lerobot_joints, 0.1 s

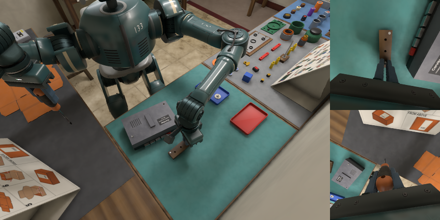R joints 155 69 -116 122 -53 108 85, 290 -294 251, 1 -1 -100, -51 -86 0, 32. L joints 96 23 -99 85 -83 85 -25, 503 83 32, -1 0 -100, -100 -7 1, 8. Torso joints 264. Base. Camera 756 -77 676, -53 18 -83, 39 92 -5
{"right_j1.pos": 155.4, "right_j2.pos": 69.0, "right_j3.pos": -115.9, "right_j4.pos": 122.4, "right_j5.pos": -52.6, "right_j6.pos": 108.4, "right_j7.pos": 84.9, "right_grip.pos": 29, "left_j1.pos": 96.3, "left_j2.pos": 23.3, "left_j3.pos": -98.8, "left_j4.pos": 84.8, "left_j5.pos": -83.4, "left_j6.pos": 84.6, "left_j7.pos": -25.2, "left_grip.pos": 7, "t1.pos": 264.0, "forward.pos": 0.0, "left.pos": 0.0, "turn_left.pos": 0.0}

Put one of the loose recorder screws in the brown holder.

{"right_j1.pos": 155.4, "right_j2.pos": 69.0, "right_j3.pos": -115.9, "right_j4.pos": 122.4, "right_j5.pos": -52.6, "right_j6.pos": 108.4, "right_j7.pos": 84.8, "right_grip.pos": 0, "left_j1.pos": 95.6, "left_j2.pos": 23.3, "left_j3.pos": -99.1, "left_j4.pos": 84.8, "left_j5.pos": -83.9, "left_j6.pos": 84.0, "left_j7.pos": -25.1, "left_grip.pos": 0, "t1.pos": 264.1, "forward.pos": -0.2, "left.pos": 0.0, "turn_left.pos": 0.0}
